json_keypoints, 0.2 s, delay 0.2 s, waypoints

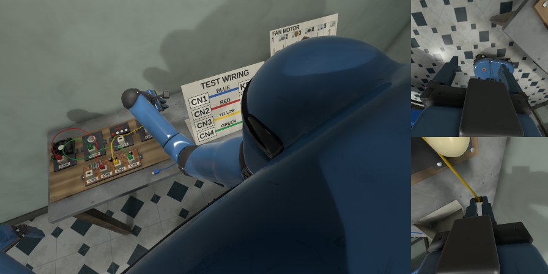R 627 -394 101, 15 -62 -77, 84 -33 43, 15. L 531 287 91, 0 0 -100, 0 -100 0, 94. Base. Head -49 58. Camera 76 -52 798, 35 -40 -84, -75 -66 0
{"right": {"points": [609.6, -318.9, 193.3, 612.4, -387.9, 93.6, 641.9, -399.4, 108.5]}, "left": {"points": [530.6, 287.1, 210.6, 530.5, 230.1, 90.6, 530.5, 344.1, 90.6]}, "base": [0.0, 0.0, 0.000], "head": [-0.854, 1.004]}

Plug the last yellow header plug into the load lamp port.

{"right": {"points": [603.9, -309.2, 204.8, 617.1, -368.2, 100.7, 630.7, -379.1, 110.5]}, "left": {"points": [530.7, 287.2, 211.1, 530.7, 230.2, 91.0, 530.7, 344.2, 91.1]}, "base": [0.5, 0.2, 0.000]}
